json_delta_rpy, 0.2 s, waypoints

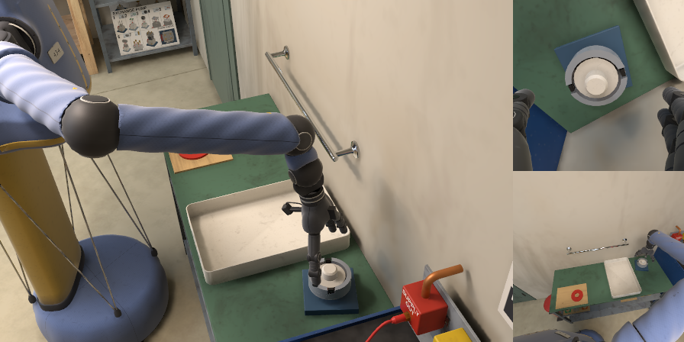R 895 -594 164, 18 -6 -98, 40 92 2, 152, tips 0 -92 176, 15 90 178, -15 90 178. Base. Camera 784 -1606 1281, -4 77 -64, 100 -1 -7

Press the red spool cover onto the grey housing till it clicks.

{"arm": {"position": {"x": -19.5, "y": 40.2, "z": 10.0}, "rotation": {"roll": 0.5, "pitch": 0.0, "yaw": -1.1}, "grip": 0.89, "thumb": {"thumb_x": 0.0, "thumb_y": 13.0, "thumb_z": 0.1}, "index": {"index_x": 0.0, "index_y": -12.4, "index_z": 0.1}, "middle": {"middle_x": 0.0, "middle_y": -11.8, "middle_z": 0.0}}, "base": {"forward": -0.1, "left": 0.7, "turn_left": 0.0}}
